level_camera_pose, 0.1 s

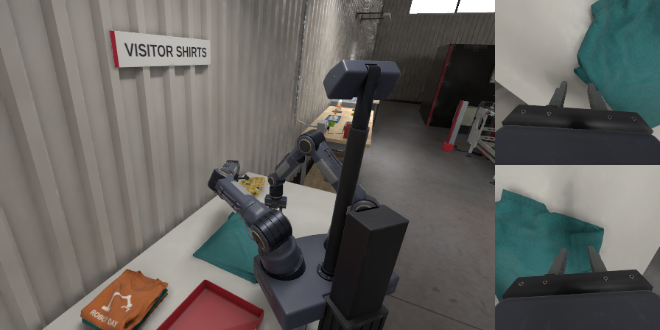R 181 802 1200, 5 100 -1, 97 -5 -25, 40. L -58 793 1321, 0 100 0, 31 0 -95, 40. Base. Camera 889, 2 39 92, 100 -4 0
R545701550505600499597495475040 L486698580500600500531500405040 B500500500

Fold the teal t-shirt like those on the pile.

R545702550506600498597494475040 L486700580500600500545500411040
